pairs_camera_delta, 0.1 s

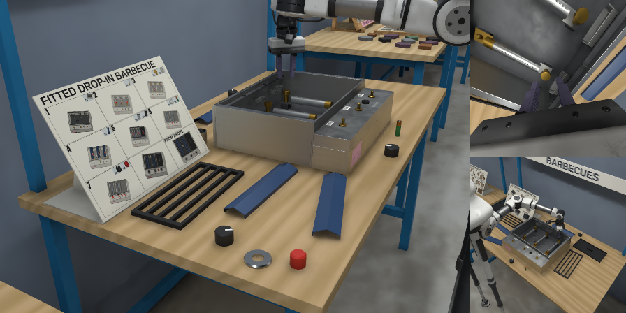R 171 -276 1556, 2 91 42, -98 10 -18, 34. Base. Camera 543, -2 -91 -42

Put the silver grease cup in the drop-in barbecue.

position x=-38 y=-2 z=-33 rotation rx=+0.1 ry=-16.4 rz=-7.5 grip=+10 | base forward=+0 left=+0 turn_left=+0.0
